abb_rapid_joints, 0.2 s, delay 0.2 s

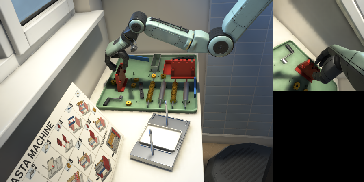R joints -46 26 87 -10 -75 -5, 565 457 124, 15 -14 -98, 70 72 0, 29, tips 20 32 148, 31 80 150, 8 80 150, -14 49 80. Torso joints 688. Base. Camera -371 912 720, 70 -40 -59, -56 -82 -11
MoveAbsJ [-45.8,26.1,86.8,-9.9,-75.4,-4.9], vmax, fine, tool0;
g_MoveTo 29.4;
Set_thumb [19.7,31.9,148.3];
Set_index [30.6,80.3,149.8];
Set_middle [8.4,80.5,149.5];
Set_ring [-13.6,48.5,80.1];
Set_torso [687.9];
Set_base [0.0,0.0,0.0];

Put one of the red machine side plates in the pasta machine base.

MoveAbsJ [-45.7,26.1,86.3,-10.0,-74.5,-5.0], vmax, fine, tool0;
g_MoveTo 30.3;
Set_thumb [19.5,32.1,148.6];
Set_index [30.5,80.5,149.8];
Set_middle [8.4,80.8,149.5];
Set_ring [-13.6,48.5,79.6];
